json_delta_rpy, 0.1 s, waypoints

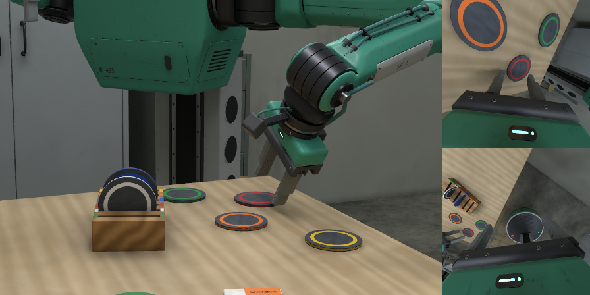R 577 27 282, 0 0 -100, 0 -100 0, 110. L 431 420 36, -32 -45 -84, -48 -69 55, 50. Camera 1436 836 322, -87 -44 -21, -45 89 2

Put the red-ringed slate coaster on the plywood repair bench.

{"right": {"position": {"x": -0.1, "y": 0.5, "z": 0.0}, "rotation": {"roll": 0.0, "pitch": -0.1, "yaw": 0.0}}, "left": {"position": {"x": 10.2, "y": 15.6, "z": 26.8}, "rotation": {"roll": 6.2, "pitch": -4.3, "yaw": -0.3}}}
